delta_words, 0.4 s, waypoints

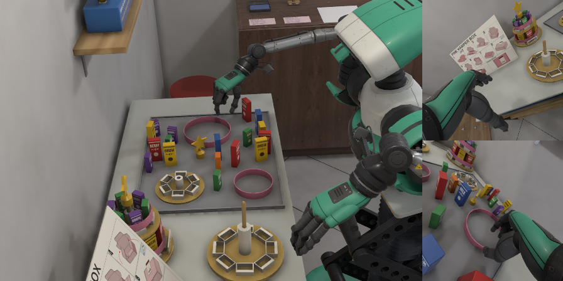R -8 935 1524, -17 97 -15, -84 -22 -50, 24, tips 15 19 124, 15 73 126, 6 43 75, -10 40 66, -21 39 59. L 178 749 741, 0 100 0, 99 0 14, 96, tips 15 12 123, 21 -106 124, 4 -106 125, -13 -107 122, -28 -104 102. Base. Camera 1009, -3 57 82, 100 6 0

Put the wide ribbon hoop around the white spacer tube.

R down 16 away 10 tipaway 0 open 1t500500500i501499500m500500500r500500500l500500500 L right 0 tipaway 0 B500500500
